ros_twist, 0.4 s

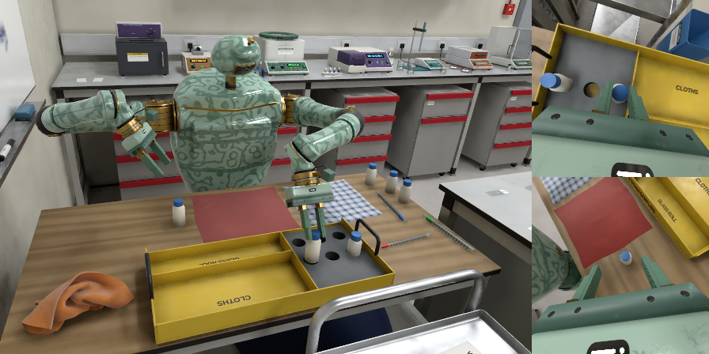R 396 -260 985, 19 54 -82, 94 -35 -1, 71. L 719 71 913, 57 0 -82, 1 -100 1, 26. Base. Camera 1433 -330 1462, -84 31 -44, 32 95 5

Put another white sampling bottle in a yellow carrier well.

right_twist: {linear: {x: 0.000, y: 0.000, z: 0.000}, angular: {x: 0.00, y: 0.00, z: 0.00}}
right_gripper: {position: 0.071}
left_twist: {linear: {x: 0.000, y: 0.000, z: -0.007}, angular: {x: 0.00, y: 0.00, z: 0.00}}
left_gripper: {position: 0.023}
cmd_vel: {linear: {x: 0.000, y: 0.000}, angular: {z: 0.000}}
